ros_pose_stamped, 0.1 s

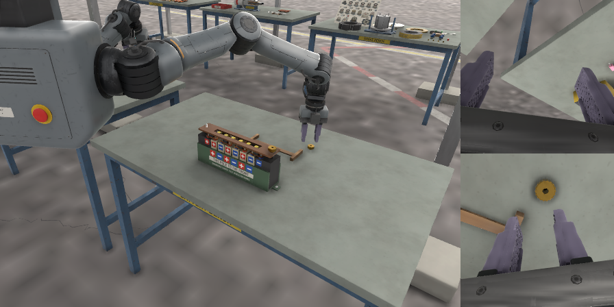R 401 -729 62, 0 0 -100, 6 -100 0, 38. L 674 -11 268, 36 2 -93, -6 100 0, 94. Base. Camera -724 -546 660, 85 9 -52, 11 -99 1
right_pose: {position: {x: 0.4008, y: -0.7295, z: 0.0624}, orientation: {x: -1.000, y: -0.031, z: 0.002, w: 0.001}}
right_gripper: {position: 0.0376}
left_pose: {position: {x: 0.6742, y: -0.0109, z: 0.2682}, orientation: {x: -0.027, y: 0.983, z: 0.006, w: 0.181}}
left_gripper: {position: 0.0940}
base: {forward: 0.0000, left: 0.0000, turn_left: 0.000}

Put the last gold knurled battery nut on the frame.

right_pose: {position: {x: 0.4191, y: -0.7416, z: 0.0523}, orientation: {x: -0.998, y: -0.066, z: -0.002, w: 0.002}}
left_pose: {position: {x: 0.6740, y: -0.0110, z: 0.2680}, orientation: {x: -0.027, y: 0.983, z: 0.006, w: 0.181}}
base: {forward: -0.0001, left: 0.0001, turn_left: 0.000}
